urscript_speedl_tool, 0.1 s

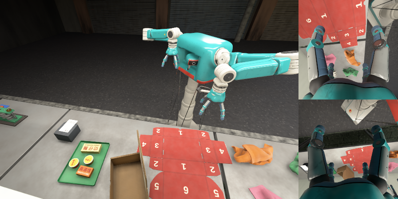R 162 422 975, 0 100 0, 43 0 -90, 126, tips 0 -73 123, 72 0 123, 0 72 123, -72 0 123. L 330 490 530, 0 100 0, -43 0 90, 126, tips 0 73 123, 73 0 123, 0 -73 123, -73 0 123. Base. Camera 1619, -1 62 78, 100 1 0

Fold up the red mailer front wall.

speedl(in_tool([0.000, 0.000, 0.000, 0.00, 0.00, 0.00]), a=5) # right
rq_move(0) # right
set_thumb([0.000, 0.000, 0.000]) # right
set_index([0.000, 0.000, 0.000]) # right
set_middle([0.000, 0.000, 0.000]) # right
set_ring([0.000, 0.000, 0.000]) # right
speedl(in_tool([0.000, 0.000, 0.000, 0.00, 0.00, 0.00]), a=5) # left
rq_move(0) # left
set_thumb([0.000, 0.000, 0.000]) # left
set_index([0.000, 0.000, 0.000]) # left
set_middle([0.000, 0.000, 0.000]) # left
set_ring([0.000, 0.000, 0.000]) # left
set_base([0.092, -0.024, 0.65])
